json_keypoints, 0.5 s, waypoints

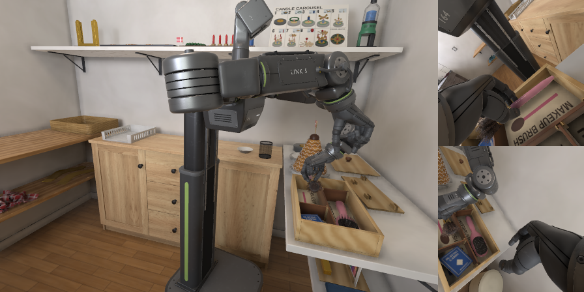R 436 -224 281, -1 1 -100, 83 56 0, 21, tips 12 16 104, 12 62 105, 5 37 62, -8 34 55, -18 33 50. L 367 -13 102, -1 0 -100, 98 19 -1, 9, tips 12 -27 105, 20 -49 106, 5 -49 105, -9 -36 47, -18 -35 43. Base. Camera 377 -831 422, -41 87 -27, 90 44 4
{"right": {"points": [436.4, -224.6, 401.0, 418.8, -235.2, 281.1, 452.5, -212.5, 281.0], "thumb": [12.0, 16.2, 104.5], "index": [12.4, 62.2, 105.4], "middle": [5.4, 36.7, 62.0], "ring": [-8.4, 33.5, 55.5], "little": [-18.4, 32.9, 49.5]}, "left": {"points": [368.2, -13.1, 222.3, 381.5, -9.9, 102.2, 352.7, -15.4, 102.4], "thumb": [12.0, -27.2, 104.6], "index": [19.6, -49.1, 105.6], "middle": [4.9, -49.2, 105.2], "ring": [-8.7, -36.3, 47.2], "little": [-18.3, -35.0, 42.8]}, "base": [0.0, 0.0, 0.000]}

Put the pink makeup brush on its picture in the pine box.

{"right": {"points": [436.2, -225.4, 401.0, 418.6, -236.0, 281.0, 452.4, -213.3, 281.0], "thumb": [12.1, 15.5, 104.5], "index": [12.3, 62.0, 105.4], "middle": [5.4, 36.9, 61.5], "ring": [-8.4, 33.6, 55.7], "little": [-18.2, 32.9, 49.2]}, "left": {"points": [368.0, -12.7, 188.3, 378.7, -11.0, 68.4, 359.0, -14.5, 68.2], "thumb": [12.7, -40.1, 100.6], "index": [18.3, -42.4, 102.8], "middle": [4.6, -42.9, 102.4], "ring": [-9.0, -35.7, 46.9], "little": [-18.0, -35.0, 42.7]}, "base": [-0.1, -0.2, 0.000]}
